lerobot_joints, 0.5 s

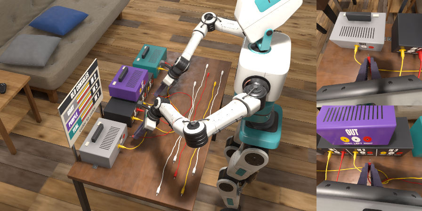R joints 90 17 -112 94 -125 59 -81, 562 -16 75, 51 11 -85, -7 -98 -17, 11. L joints 84 56 -103 104 -129 63 -103, 562 315 75, 49 14 -86, 26 -96 0, 11. Torso joints 389. Base. Camera 115 1309 1343, 23 -68 -70, -95 -31 -1
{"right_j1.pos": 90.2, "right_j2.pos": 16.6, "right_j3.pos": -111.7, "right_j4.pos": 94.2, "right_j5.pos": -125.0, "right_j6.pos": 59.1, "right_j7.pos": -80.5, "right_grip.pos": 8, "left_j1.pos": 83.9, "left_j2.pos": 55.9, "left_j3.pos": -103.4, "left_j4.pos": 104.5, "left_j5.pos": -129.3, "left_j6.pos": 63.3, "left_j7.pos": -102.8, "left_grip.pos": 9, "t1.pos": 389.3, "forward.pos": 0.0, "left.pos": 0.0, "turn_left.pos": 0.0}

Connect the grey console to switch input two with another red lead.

{"right_j1.pos": 88.2, "right_j2.pos": 16.8, "right_j3.pos": -112.7, "right_j4.pos": 89.9, "right_j5.pos": -125.7, "right_j6.pos": 53.2, "right_j7.pos": -86.3, "right_grip.pos": 0, "left_j1.pos": 83.0, "left_j2.pos": 58.1, "left_j3.pos": -104.7, "left_j4.pos": 99.3, "left_j5.pos": -124.1, "left_j6.pos": 50.2, "left_j7.pos": -123.4, "left_grip.pos": 0, "t1.pos": 389.4, "forward.pos": 0.1, "left.pos": 0.0, "turn_left.pos": 0.0}
